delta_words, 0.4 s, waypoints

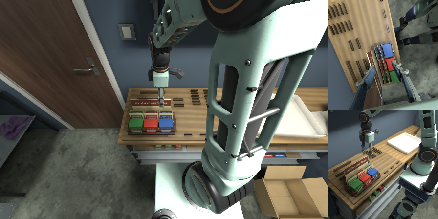R -14 495 416, 0 100 -1, 0 -1 -100, 60. Base. Head 0 55. Camera 1581, 0 82 57, 100 0 0

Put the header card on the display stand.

R right 3 near 2 tipaway 0 B500500500
